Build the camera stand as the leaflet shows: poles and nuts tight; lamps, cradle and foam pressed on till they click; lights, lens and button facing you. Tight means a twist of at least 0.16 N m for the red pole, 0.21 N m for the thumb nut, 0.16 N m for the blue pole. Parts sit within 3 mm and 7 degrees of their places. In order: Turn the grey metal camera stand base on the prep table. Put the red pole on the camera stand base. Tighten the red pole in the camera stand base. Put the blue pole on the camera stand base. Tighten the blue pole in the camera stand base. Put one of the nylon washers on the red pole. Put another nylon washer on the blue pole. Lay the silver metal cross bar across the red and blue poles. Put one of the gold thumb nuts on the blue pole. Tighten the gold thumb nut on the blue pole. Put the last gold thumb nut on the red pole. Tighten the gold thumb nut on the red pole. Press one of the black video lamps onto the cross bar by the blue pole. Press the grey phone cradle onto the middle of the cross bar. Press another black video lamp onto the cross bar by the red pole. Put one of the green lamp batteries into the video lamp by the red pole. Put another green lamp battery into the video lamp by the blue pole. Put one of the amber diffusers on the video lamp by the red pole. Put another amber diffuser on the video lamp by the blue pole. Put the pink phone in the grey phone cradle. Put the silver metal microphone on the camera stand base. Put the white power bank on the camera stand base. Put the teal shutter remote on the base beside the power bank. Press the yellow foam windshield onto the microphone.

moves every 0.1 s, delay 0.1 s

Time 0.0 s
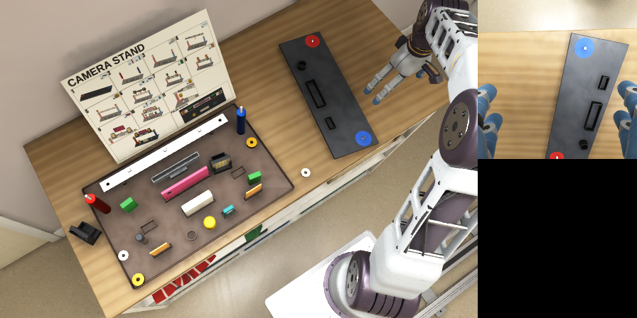C570 R602721385501600500415500447126t518426647i518574647m482574647r482426647e582618303

hold
R495502503500504500500t500501500i500499500m500499500r500501500
R486504507500510500500t500508503i500489504m500489504r500511504
R477509512500519500500t500501500i500499500m500499500r500501500
R471513515500528500500t500504501i500493502m500493502r500507502
R468518517500536501500t500511503i500482504m500482504r500518504
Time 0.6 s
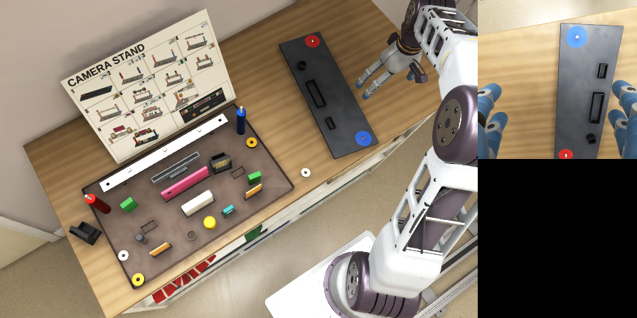C570 R594725390501600499405501470123t518430648i518569648m482569648r482431648e580620307

R466520517500540501500t500499499i500501499m500501499r500499499
R465522518500541501500t500505501i500492501m500492501r500508501
R465523518500541500500t500493497i500512496m500512496r500488496
R465524518500541500500
R465524518500541500500
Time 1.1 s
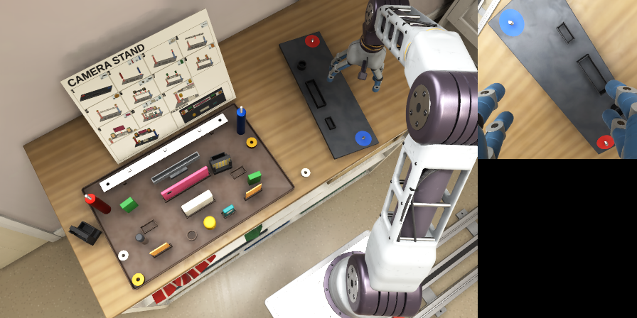C570 R576736399500600499408501540119t518431648i518567648m482567648r482433648e574626318

R465526518500542500500
R464528518501542500500
R464530518501539501500
R464531518501535501500
R471530515500525500500
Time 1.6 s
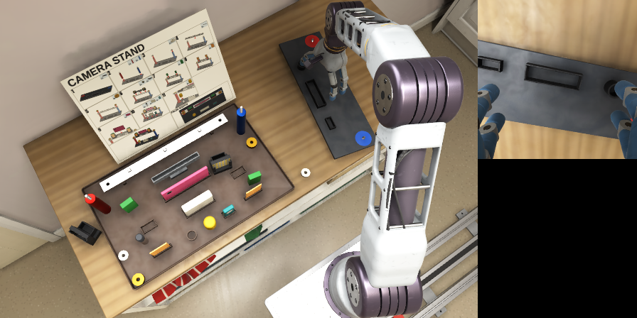C570 R557751409500600500456500590125t518429647i518571647m482571647r482429647e565636330

R481527510500512500500
R491518505
R497509502
hold
hold
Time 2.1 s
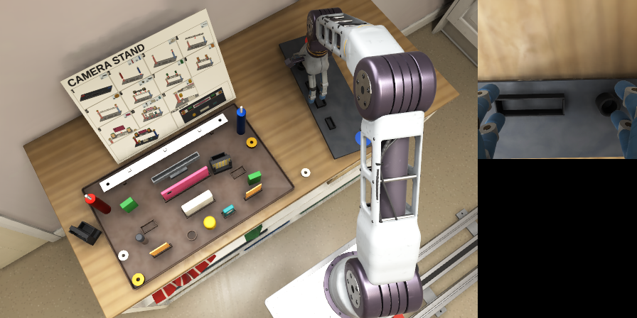C570 R552759411500600500466500594125t518429647i518571647m482571647r482429647e562641335

hold
R501501500
R501504500
R502506499
R501506499
R501505500
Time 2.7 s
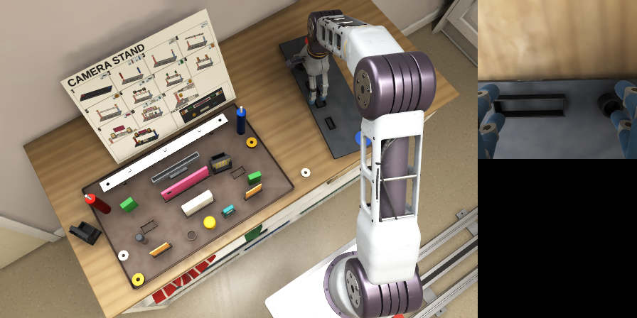C570 R553760411500600500465500594125t518429647i518571647m482571647r482429647e562642336

R500506500
R500506500
R500506500
R500506500
R500505500
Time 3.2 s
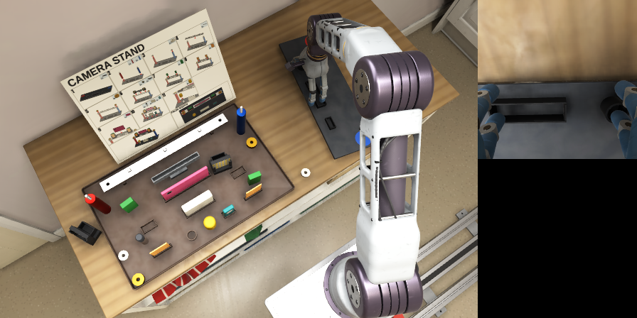C570 R553763411500600500465500594125t518429647i518571647m482571647r482429647e562643337

R500505500
R500506500
R500506500
R500504500
hold
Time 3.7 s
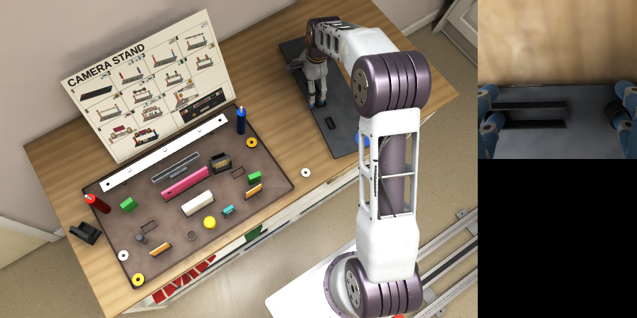C570 R553766411500600500465500594125t518429647i518571647m482571647r482429647e562645338

hold
hold
R500500500500497500500
R500500499500494500500
R501500498500491500500
R501500496500488500500
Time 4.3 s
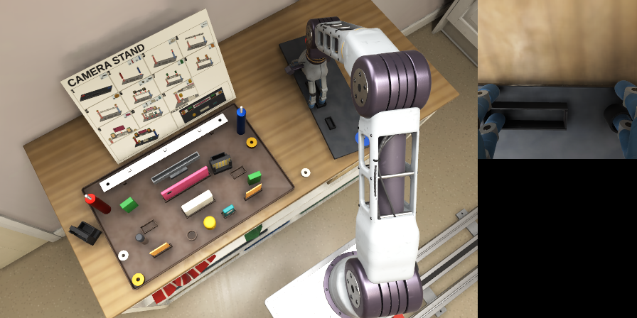C570 R553766411500600500459500591125t518429647i518571647m482571647r482429647e562644338

R502500494500484500500
R502500491501477500500r500498499
R502501489501471500500
R502501487501466500500m500498500r500495498
R502501486500464500500r500494498
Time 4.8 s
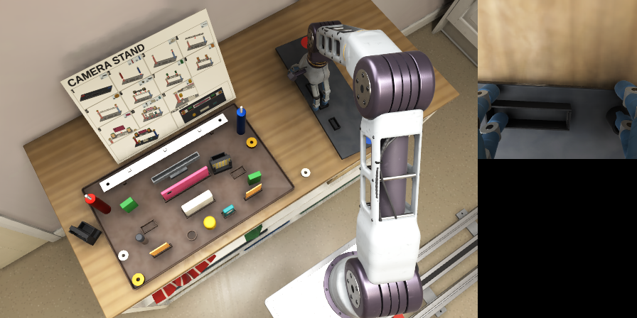C570 R553766407500600500446500584125t518429647i518571647m482573646r482433648e562642336

R503501485500462500500
R503500484500462500500m500497501r500493498
R504500485501461500500r500492497
R505500485501461499500m500496501r500492497
R506500486501461499500r500492497
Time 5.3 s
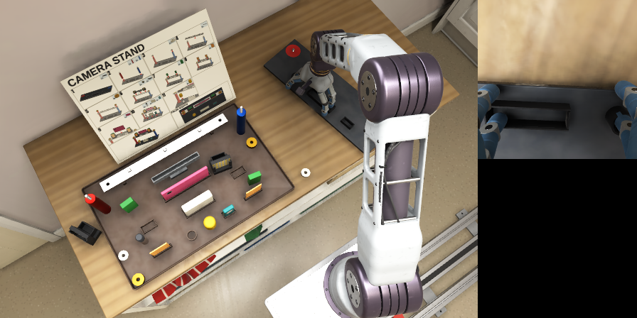C570 R555766400500600500421500561125t518429647i518571647m482572646r482431647e563638332

R506500487500461499500m500497501r500492497
R507501487500461500500r500491497
R507500488500461500500
R508500488500461499500m500498501r500492497
R508500489501462499500
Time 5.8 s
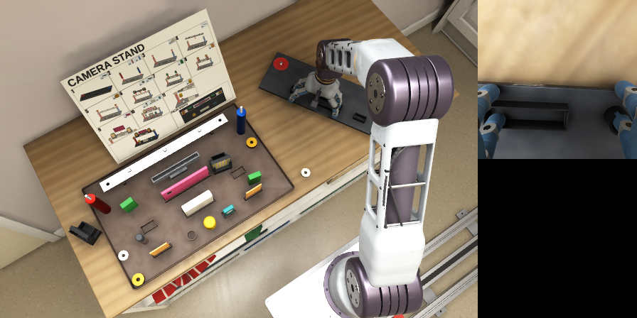C570 R558766394500600500405500531125t518429647i518571647m482570647r482430647e565635329

R509501490501462500500m500499501
R510500490500461500500r500492497
R510500492500460499500
R509500493501461499500m500501500
R510500492501461499500r500493497
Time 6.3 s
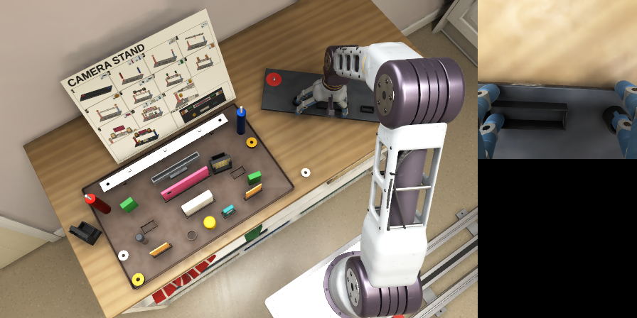C570 R563766390499600500400499498125t518429647i518571647m482568648r482428647e568633327

R511501493500460499500m500502499
R511501495500461498500m500503499r500494497
R511500495500461499500
R510500496501461499500m500503499
R511500497501460499500
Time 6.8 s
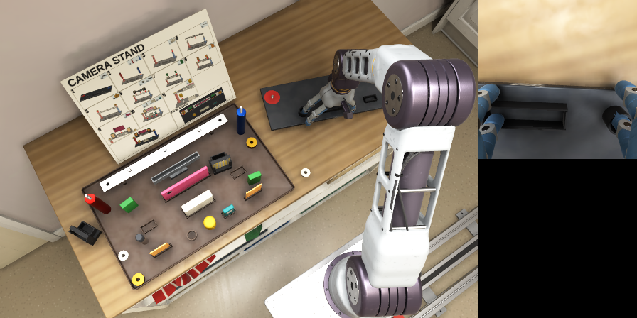C570 R569766387499600500407499465125t518429647i518571647m482569648r482428646e571632325

R511500498501461499500m500504498
R509500499500465499500
R506500500501470499500m500505498
R503500501501476499500m500506498r500494498
Rr500494498
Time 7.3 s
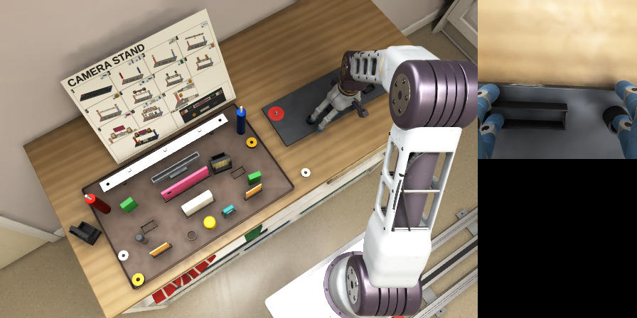C570 R573766386499600500418499442125t518429647i518571647m482569647r482429646e573631325

Rm500506498
hold
hold
R498500499501487499500m500507498
R498500499501492499500r500494498
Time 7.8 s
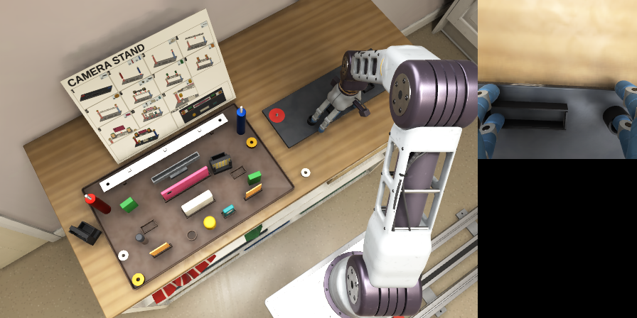C570 R573766386500600500419500441125t518429647i518571647m482569647r482428646e572631325

R498500499500497500500
R498499499500502500500m500508497
R498496499r500497499
R499492499501499499500m500507497
R500487499r500504501
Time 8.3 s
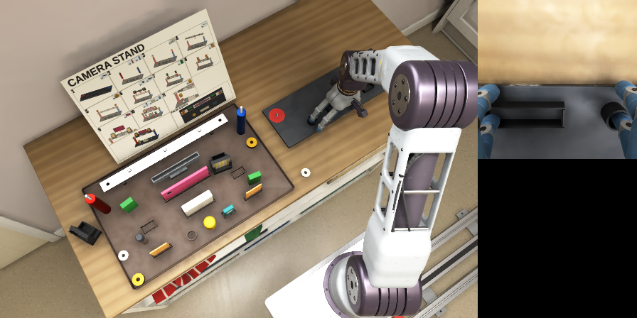C570 R572765386500600500417500444125t518429647i518571647m482571647r482424645e572631324

R500484499
R500485499r500505502
R500488500m500498501
R500493500m500495502
hold
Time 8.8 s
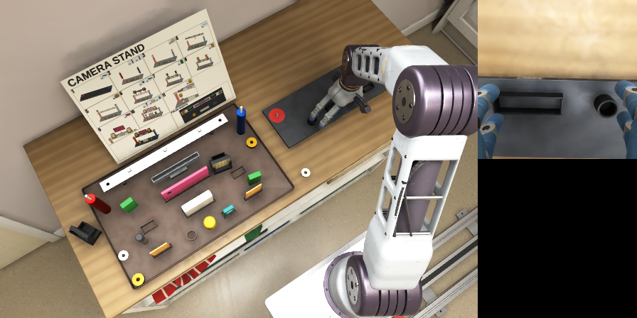C570 R572758386501600500418501443125t518429647i518571647m482575645r482429647e572628320

Rm500496501
hold
R499498499t500501500i500499500m500497501
R492492496t500505500i500496500m500495501r500504500
R482484492t500508500i500492500m500492500r500508500
R467476487t500510500i500490500m500490500r500510500
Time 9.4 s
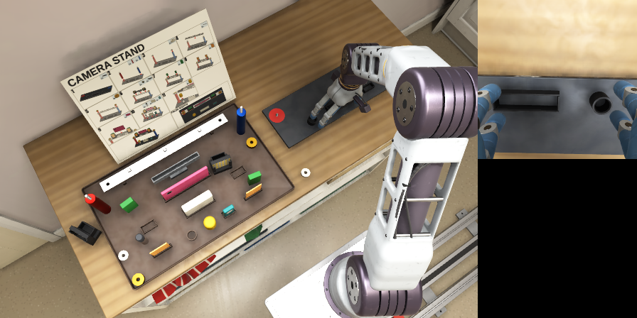C570 R569755384501600500418500443116t518434647i518566647m482566647r482433647e570626317

R456469482t500509499i500490499m500489499r500510499
R448465478t500507500i500490500m500490500r500510500
R445464476t500505500i500490500m500489500r500510500
R442464476499501501500t500505500i500489500m500489500r500511500
R442464476t500506500i500489500m500488500r500511500
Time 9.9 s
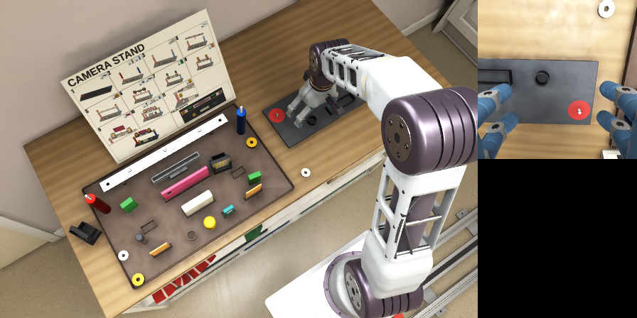C570 R543738373501600500417501444089t518446647i518551647m482550647r482449647e561617301

R441466476t500507500i500489500m500489500r500511500
R441467475t500508500i500489500m500488500r500511500
R439471474t500508500i500489500m500488500r500511500
R438473474t500509500i500488500m500488500r500511500
R437477474t500508500i500495500m500495500r500505500
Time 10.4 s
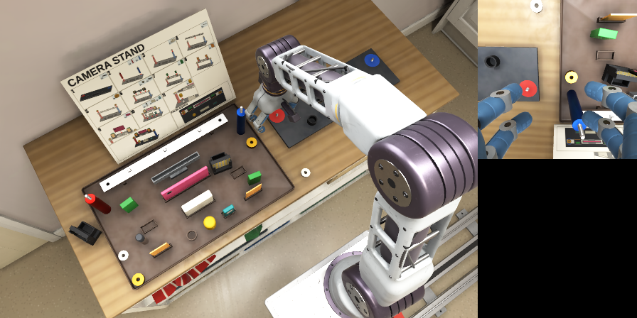C570 R512722360501600500417501444061t518457647i518534647m482533647r482465647e554614289

R437478474t500509500i500495500m500496500r500505500
R435484473499501501500t500510500i500496500m500498500r500504500
R434490473t500503500i500494499m500494499r500506499
R434495472t500513497i500477494m500478494r500523494
R434496472t500502500i500499500m500499500r500501500
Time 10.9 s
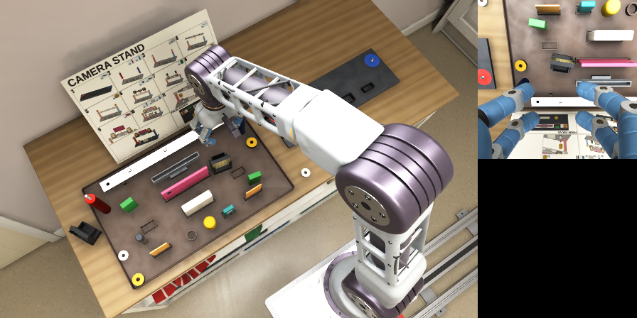C570 R479714347501600500417501445039t518469646i518524646m482523646r482476646e542616286

R433497472t500504500i500498500m500499500r500502500
R433498472500501501500t500498501i500511502m500511502r500490502
R434499472m500507501r500494501
R434499472m500505501
R434499472
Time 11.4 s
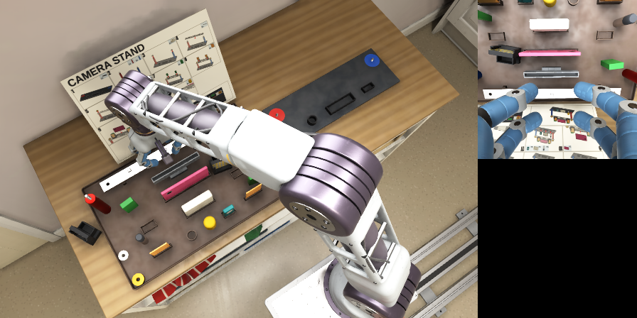C570 R445713332501600500416501446039t518472646i518527646m482527646r482473647e523624286

R434500472
R434501472
R434502473499501500500
R440503475
R449506479
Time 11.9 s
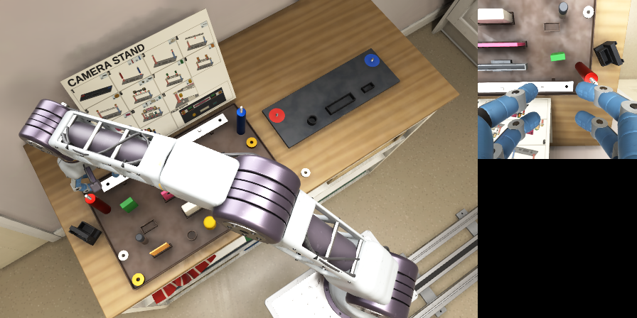C570 R411713318501600500415501447040t518472646i518528646m482528647r482472647e499642285

R466509485
R481512492
R493508497
hold
hold
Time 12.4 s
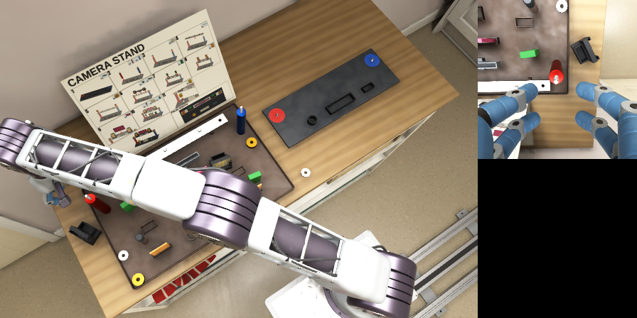C570 R401717314501600500415500447040t518472646i518528646m482528647r482472647e490651284

hold
R499510503
R498521506
R497531508
R498534506
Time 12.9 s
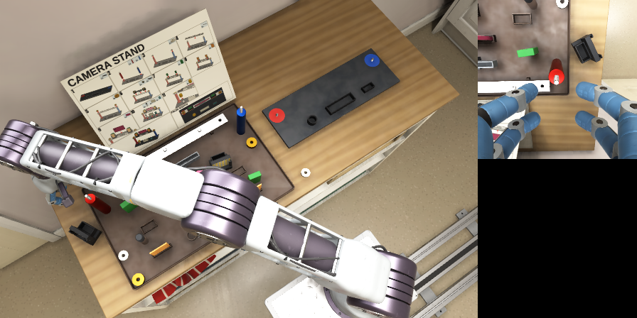C570 R401724316500600500415500447040t518472646i518528646m482528647r482472647e489654285

R499537504
R500536501
R500532500
R500524500
R500512500
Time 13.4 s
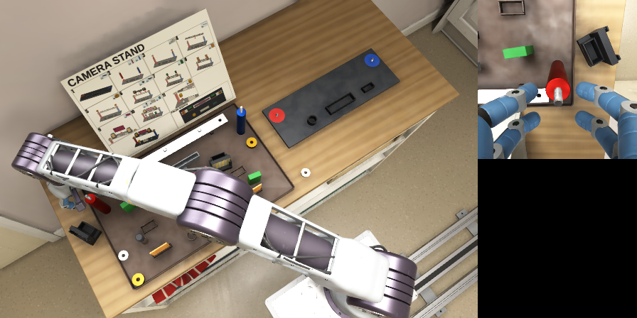C570 R400741317500600500416500447040t518472646i518528646m482528647r482472647e487657286

R500504500
R500500500
hold
Rt500501500i500499500m500498500r500502500
Rt500504500i500496500m500495500r500506500
Rt500508500i500492500m500491500r500509500
Rt500510500i500489500m500489500r500511500
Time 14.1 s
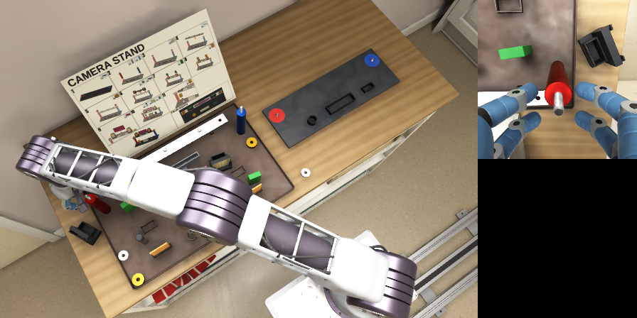C570 R400742317500600500416500447035t518474646i518526646m482525647r482475647e487658287

Rt500511500i500489500m500489500r500507500
Rt500504500i500496500m500495500r500506500
Rt500501499i500498499r500502499
Rt500507497i500487495m500491496r500511496
Rt500515494i500476490m500481491r500520491
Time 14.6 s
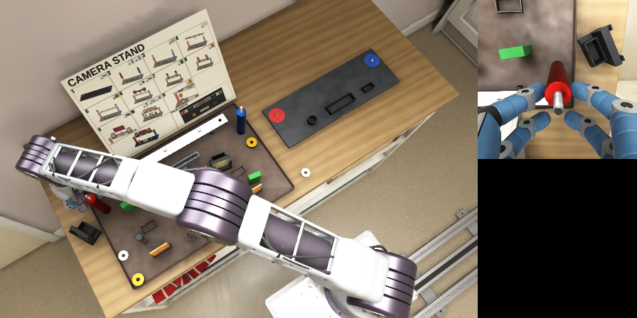C570 R400742317500600500416500447024t518481647i518521647m482515647r482485646e487658287

Rt500520492i500471487m500476487r500524488
R500499500m500483491
R501491501t500521491i500471487m500483491r500516491
R503481502m500484492
R511468506500499501500t500520491r500516492
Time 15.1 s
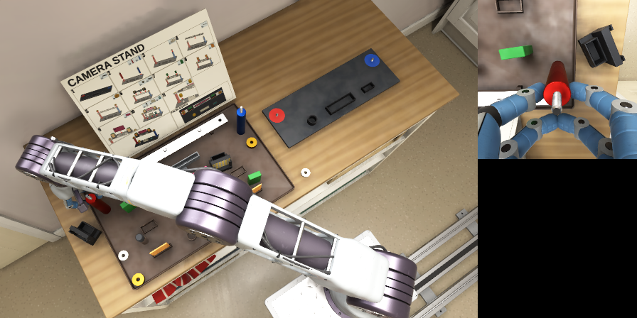C570 R401740317500600500416500447020t518482646i518519646m482505642r482495642e488656286

R520460511500497500500
R532454519500494500500
R542456524500490500500
R552462529500486500500
R556470531500483499500
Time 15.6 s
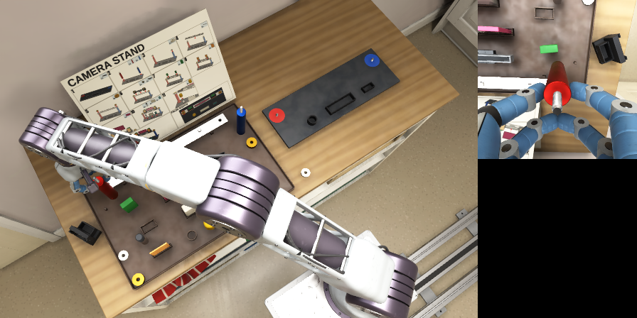C570 R416719325499600500422499438020t518482646i518519646m482506643r482495643e504639288

R558476533500483499500
R559478533500483500500
R559479533500482500500
R559479533501482499500
R559480533501482499500
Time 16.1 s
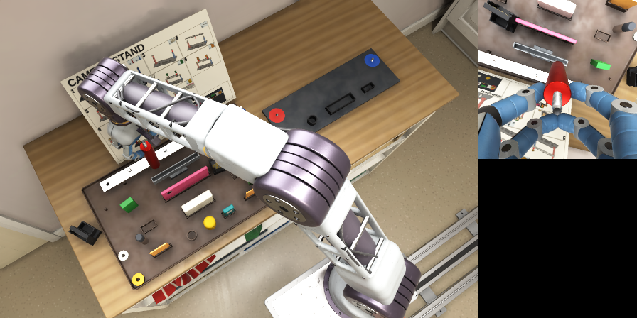C570 R446708342499600500445499417020t518482646i518519646m482506643r482495643e525624291

R560481534500482499500
R560482534500482499500
R560482534500482499500
R560482534501482499500
R560485534501482500500
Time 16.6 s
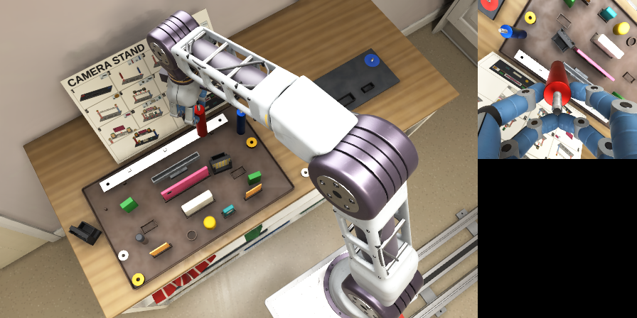C570 R477698359500600499474499403020t518482646i518519646m482506643r482495643e542618292

R559493533500482500500
R557504532500483499500
R550523528501485499500
R544541524501487499500
R539553522500490499500
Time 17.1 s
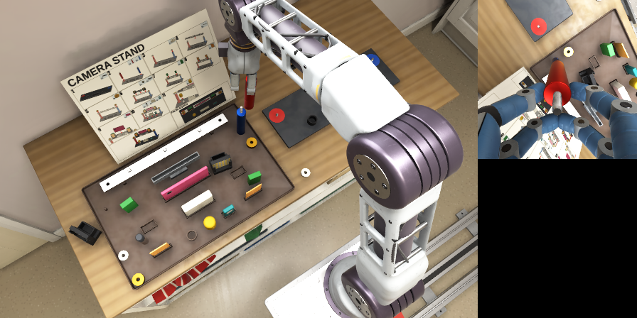C570 R505701375499600500503500400020t518482646i518519646m482506643r482495643e551617296

R536557520500493499500
R533554518
R529550516501499500500
R520540511
R510529505
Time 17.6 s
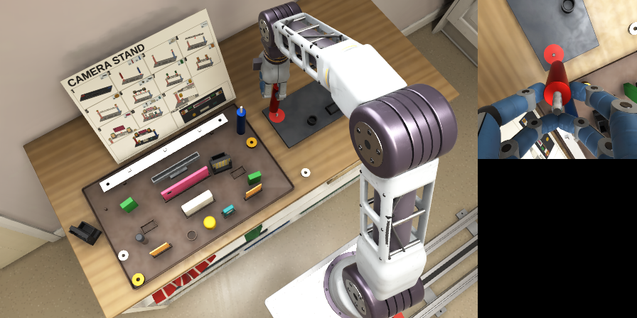C570 R522729384499600499512499401020t518482646i518519646m482506643r482495643e553622308

R503515502
R501505500
hold
hold
R500500500500500499500
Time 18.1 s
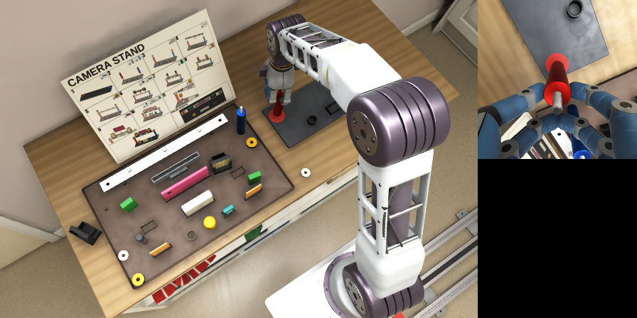C570 R524735385500600500512500401020t518482646i518519646m482506643r482495643e552623310

R499501500
R499502500501500499500
R499503500501500499500
R500504500
R500505500
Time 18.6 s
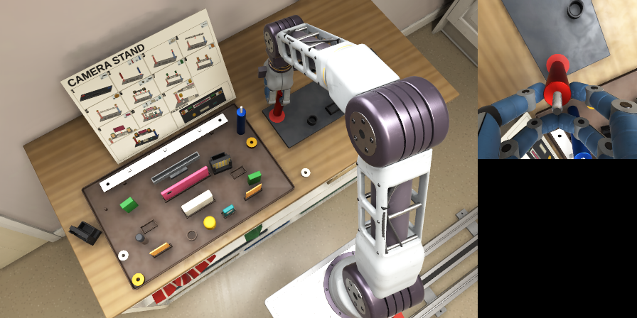C570 R523736385501600501512501401020t518482646i518519646m482506643r482495643e552623310

R500504500
R500504500
R500504500
R500504500
R500504500
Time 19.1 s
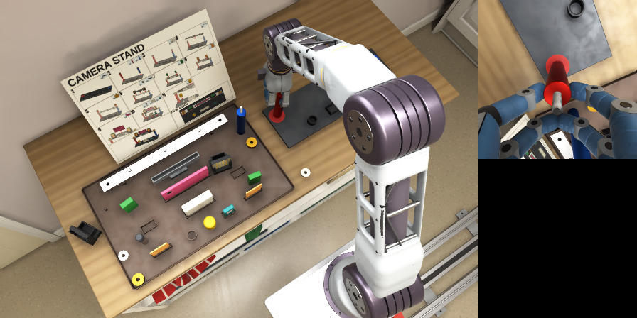C570 R523738385501600501512501401020t518482646i518519646m482506643r482495643e551624311

R500504500
R500504500
R500499500
hold
hold
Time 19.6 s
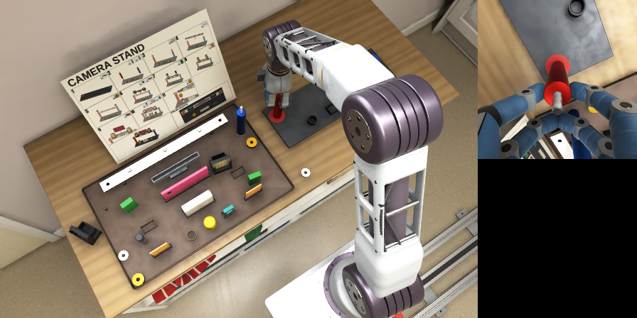C570 R523739385501600501512500401020t518483646i518519646m482506643r482495643e551624311

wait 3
R501500502500511501500t500519492i500473488m500485492r500515492
R501500504499523501500t500517493i500475490m500487494r500513494
R502500506499539501500t500516493i500476490m500488494r500511494
R502500507500551500500t500515494i500477491m500489495r500510495
R504500507500557500500i500478491m500490495
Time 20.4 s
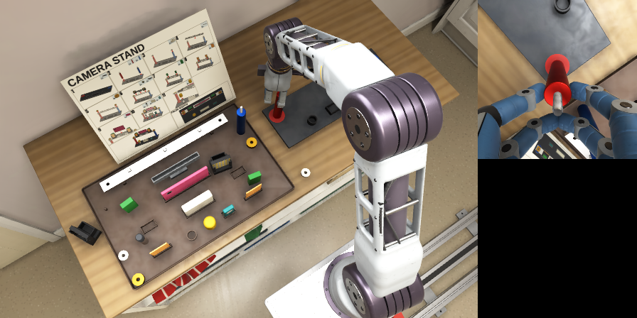C570 R524739387500600500473500404021t518482646i518519647m482506643r482495643e551625313

R506500507500558500500i500479492m500491496r500509496
R507500505500559500500t501515494i500480492
R508500504499559500500r500508496
R508500502499559500500
R508500500500558500500m500491496
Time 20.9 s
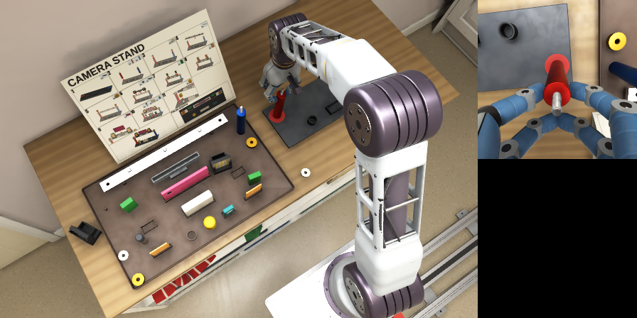C570 R527739390500600500404500474021t518482646i518519647m482506643r482494643e553626315

R508500497500558500500m500492496
R508500496500559501500t500515495i500481493
R507500495500559501500
R505500493499559500500
R503500492499559500500
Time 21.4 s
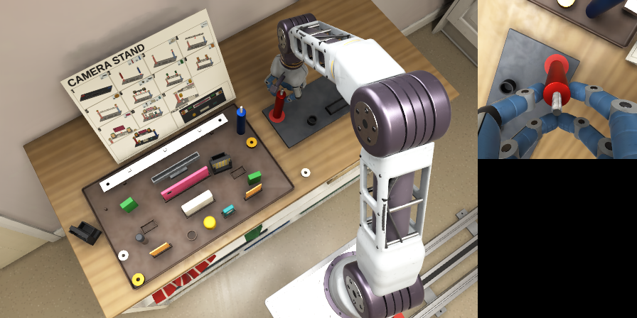C570 R532739389500600500428500569021t518481647i518518647m482506643r482494643e555625313

R502500491500559500500
R500500491500558500500
R498500491500558501500
R496500491500559501500
R494500492500559500500
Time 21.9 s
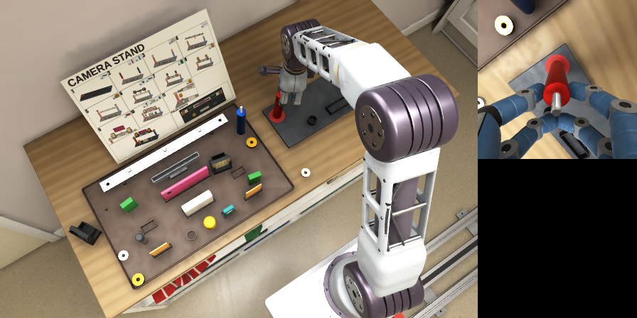C570 R533739385500600500522500597021t518481647i518519647m482506643r482494643e556623310

R492500494500559500500
R491500495500558500500
R490500497500558500500
R490500498500558500500
R490500500501559500500
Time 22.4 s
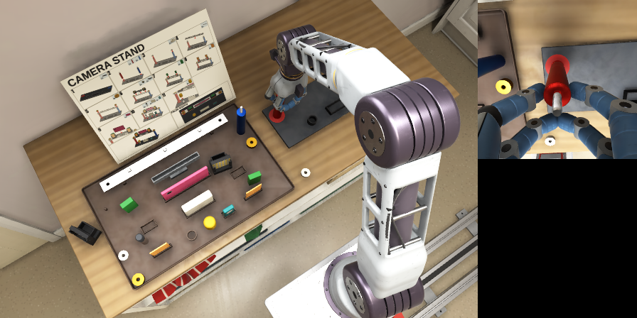C570 R530739381501600499595500531021t518482647i518519647m482506643r482494643e554622309

R490500502501559500500
R490501504500558500500t501514494i499480492
R491500505500557501500i499480492
R493500506500548500500i499480492
R496500505500537500500i498480492
